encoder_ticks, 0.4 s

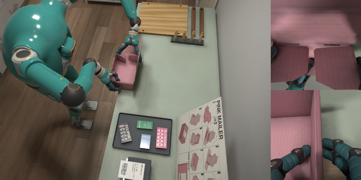R joints 110 57 -106 135 -141 73 27, 454 -116 27, 56 4 -83, 1 -100 -5, 18, tips 0 -17 145, 12 18 147, -12 18 147. L joints 113 64 -124 97 8 36 -29, 480 87 33, -8 -81 -59, 100 -10 0, 126, tips 0 79 143, 12 -76 145, -12 -89 137. Torso joints 421. Base. Camera 692 -752 1095, -11 50 -86, 99 16 -3
3297,2700,847,3584,441,2880,2360,18,0,-17,145,12,18,147,-12,18,147,3335,2773,639,3151,2137,2456,1717,126,0,79,143,12,-76,145,-12,-89,137,421,0,0,2048

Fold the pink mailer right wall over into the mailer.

3296,2702,847,3587,439,2881,2361,15,0,-16,144,12,16,146,-12,17,146,3337,2810,630,3157,2122,2479,1714,126,0,98,129,12,-99,130,-12,-104,127,422,0,0,2048
